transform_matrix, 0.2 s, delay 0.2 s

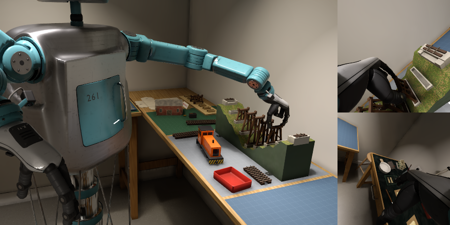R 372 -429 307, 0 0 -100, 100 0 0, 96, tips 15 -12 123, 21 106 124, 4 106 125. L 581 530 175, 1 1 -100, -65 -76 -2, 37, tips 15 -10 124, 15 -79 125, 6 -45 62. Base. Camera 745 -702 608, -45 83 -32, 88 48 2
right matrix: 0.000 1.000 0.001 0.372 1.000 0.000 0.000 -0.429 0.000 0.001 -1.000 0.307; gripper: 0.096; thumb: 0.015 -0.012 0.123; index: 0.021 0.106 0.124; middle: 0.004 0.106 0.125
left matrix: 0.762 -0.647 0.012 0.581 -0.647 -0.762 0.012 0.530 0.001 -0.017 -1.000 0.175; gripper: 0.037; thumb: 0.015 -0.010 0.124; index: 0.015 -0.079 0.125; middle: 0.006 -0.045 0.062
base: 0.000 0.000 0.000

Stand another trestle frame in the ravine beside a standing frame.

left matrix: 0.762 -0.647 0.012 0.581 -0.647 -0.762 0.012 0.530 0.001 -0.017 -1.000 0.177; gripper: 0.044; thumb: 0.015 -0.005 0.124; index: 0.015 -0.083 0.125
